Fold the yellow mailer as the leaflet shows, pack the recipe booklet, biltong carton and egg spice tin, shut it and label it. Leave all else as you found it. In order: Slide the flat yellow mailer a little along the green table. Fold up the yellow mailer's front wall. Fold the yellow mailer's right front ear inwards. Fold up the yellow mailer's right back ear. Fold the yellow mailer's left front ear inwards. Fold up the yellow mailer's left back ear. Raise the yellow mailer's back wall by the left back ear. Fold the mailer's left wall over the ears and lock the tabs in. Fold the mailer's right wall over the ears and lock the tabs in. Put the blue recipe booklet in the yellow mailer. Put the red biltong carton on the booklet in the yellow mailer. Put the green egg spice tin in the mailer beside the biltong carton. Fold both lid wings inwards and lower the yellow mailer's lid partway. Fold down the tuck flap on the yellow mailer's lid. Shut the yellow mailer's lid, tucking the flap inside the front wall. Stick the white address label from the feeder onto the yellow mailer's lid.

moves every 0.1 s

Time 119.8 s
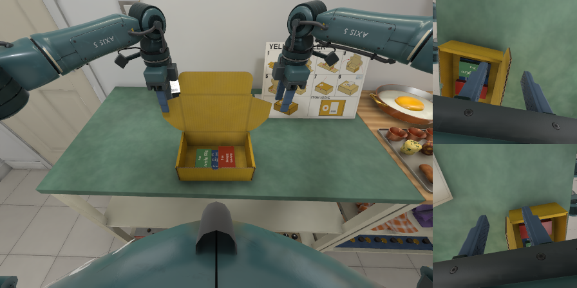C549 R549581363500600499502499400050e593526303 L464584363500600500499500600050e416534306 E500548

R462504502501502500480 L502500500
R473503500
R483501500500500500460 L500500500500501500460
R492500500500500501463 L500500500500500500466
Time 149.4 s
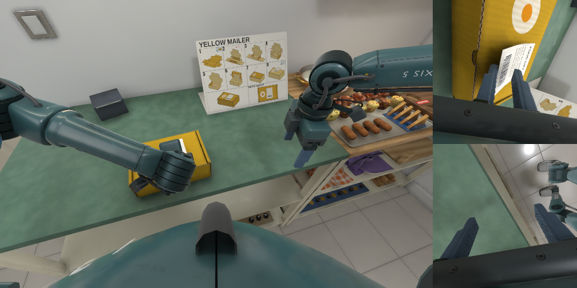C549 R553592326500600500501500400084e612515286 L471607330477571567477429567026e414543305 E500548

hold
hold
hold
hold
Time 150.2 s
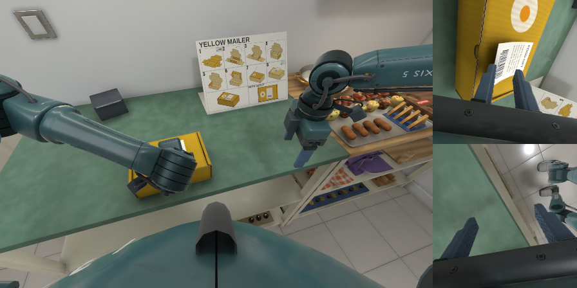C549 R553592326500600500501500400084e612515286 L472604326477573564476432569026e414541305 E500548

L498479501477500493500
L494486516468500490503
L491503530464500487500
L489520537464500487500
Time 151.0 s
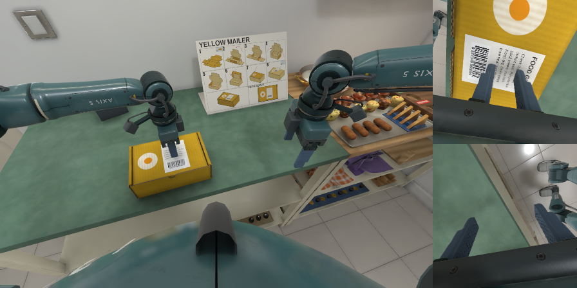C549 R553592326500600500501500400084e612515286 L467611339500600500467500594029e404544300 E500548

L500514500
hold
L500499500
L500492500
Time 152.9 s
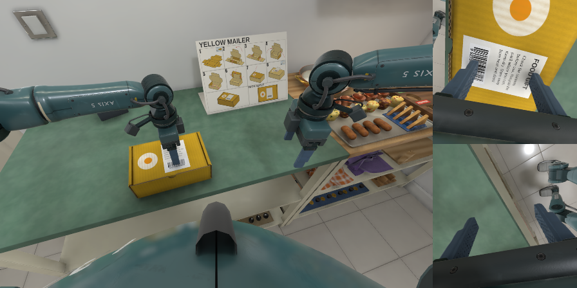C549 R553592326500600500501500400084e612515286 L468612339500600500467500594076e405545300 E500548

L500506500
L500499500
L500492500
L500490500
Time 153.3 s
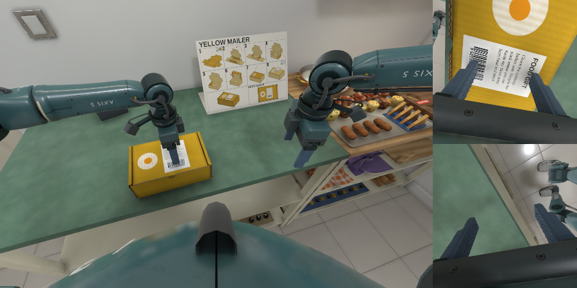C549 R553592326500600500501500400084e612515286 L468611339500600500467500594076e404545299 E500548

hold
hold
hold
L500489500
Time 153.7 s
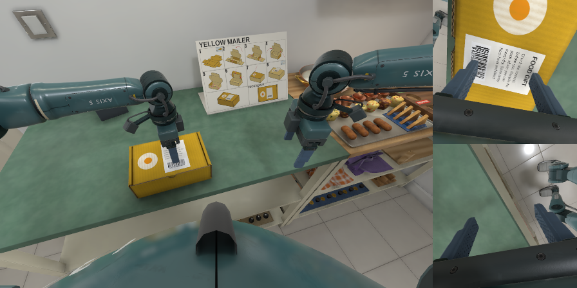C549 R553592326500600500501500400084e612515286 L468609339500600499467501594076e404544299 E500548

L499480497
L493479486
L484485472
L475486461
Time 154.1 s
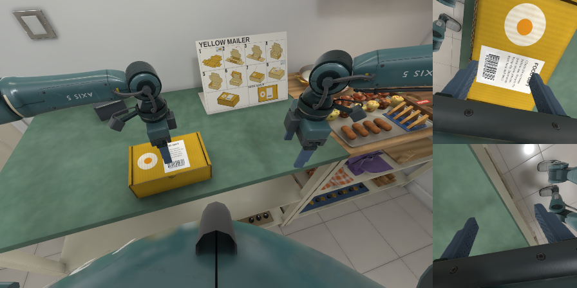C549 R553592326500600500501500400084e612515286 L463601331500600500467500594076e399541296 E500548

L469486456e463490469
L464488459
L459490464
L455492468
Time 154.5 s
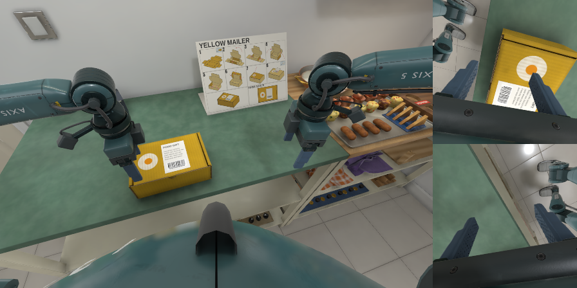C549 R553593326500600500501500400084e612516287 L448597315500600500466500594076e383538281 E500548

L452493471
L449494473
L449495476
L457497481
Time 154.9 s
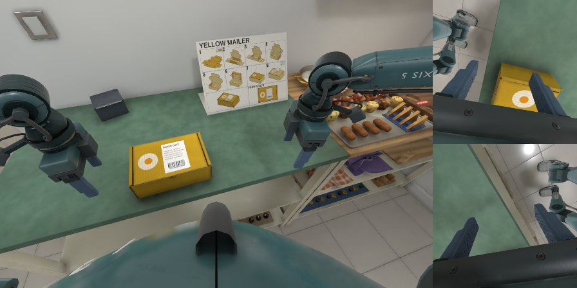C549 R553593326500600500501500400084e612516287 L427594304500600500466500594076e371538257 E500548

L469499487
L484500494
hold
hold
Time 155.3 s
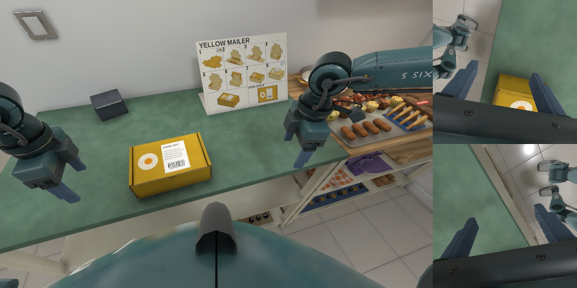C549 R553593326500600500501500400084e612516287 L421594301500600500467500594076e369538247 E500548

hold
hold
hold
hold
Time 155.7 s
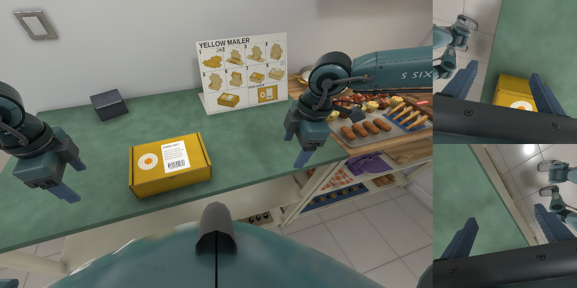C549 R553593326500600500501500400084e612516287 L421594301500600499467500594076e369538248 E500548

hold
hold
hold
hold
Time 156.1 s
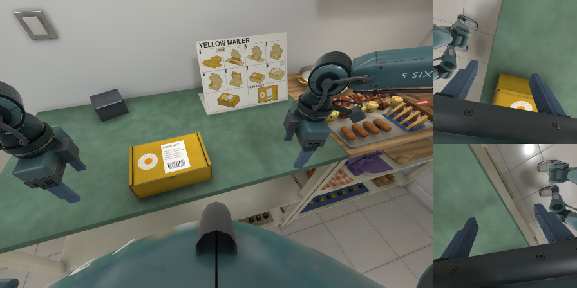C549 R553593326500600500501500400084e612516287 L421594301500600499467501594076e369538248 E500548

done
